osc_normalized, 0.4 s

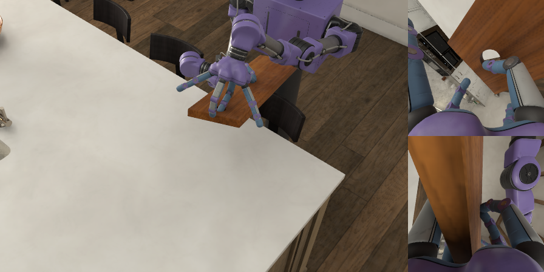R 516 66 394, -14 99 0, 41 6 91, 33, tips 0 -35 178, 18 6 173, 7 17 172, -25 -10 176. L 839 114 551, 56 -1 -83, -82 -12 -56, 49, tips 0 34 178, 146 0 158, 0 -34 179, -146 0 158. Camera 1758 689 1664, -54 -37 -75, -56 83 0

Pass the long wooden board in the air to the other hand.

[0.157, -0.181, -0.025, -0.022, 0.031, -0.076, 0.84, 0.000, 0.000, 0.000, 0.000, 0.000, 0.000, 0.000, 0.000, 0.000, 0.000, 0.000, 0.000, -0.069, 0.135, 0.159, -0.006, -0.092, -0.001, 0.51, 0.000, 0.030, 0.014, 0.000, 0.000, 0.000, 0.000, 0.000, 0.000, 0.000, 0.000, 0.000]
